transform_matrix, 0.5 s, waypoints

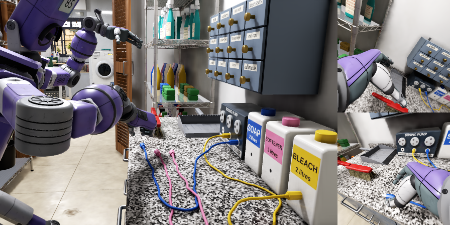R 458 -115 66, 5 64 -76, 100 -9 0, 29, tips 15 16 124, 15 78 125, 6 43 74, -10 40 66. L 499 276 388, 27 -81 -51, -95 -30 -2, 96, tips 15 12 123, 21 -106 124, 4 -106 125, -13 -107 122. Base. Camera 237 -1006 338, 33 92 -21, 94 -33 2
right matrix: 0.069 0.996 0.054 0.458 0.762 -0.088 0.642 -0.115 0.644 -0.003 -0.765 0.066; gripper: 0.029; thumb: 0.015 0.016 0.124; index: 0.015 0.078 0.125; middle: 0.006 0.043 0.074; ring: -0.010 0.040 0.066
left matrix: 0.135 -0.954 0.268 0.499 -0.496 -0.300 -0.815 0.276 0.858 -0.023 -0.514 0.388; gripper: 0.096; thumb: 0.015 0.012 0.123; index: 0.021 -0.106 0.124; middle: 0.004 -0.106 0.125; ring: -0.013 -0.107 0.122
base: 0.000 0.000 0.000

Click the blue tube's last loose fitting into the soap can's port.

right matrix: 0.082 0.995 0.064 0.462 0.757 -0.104 0.645 -0.110 0.648 -0.005 -0.762 0.030; gripper: 0.017; thumb: 0.015 0.023 0.124; index: 0.015 0.067 0.125; middle: 0.006 0.043 0.075
left matrix: 0.135 -0.954 0.268 0.499 -0.496 -0.300 -0.815 0.276 0.857 -0.023 -0.514 0.389
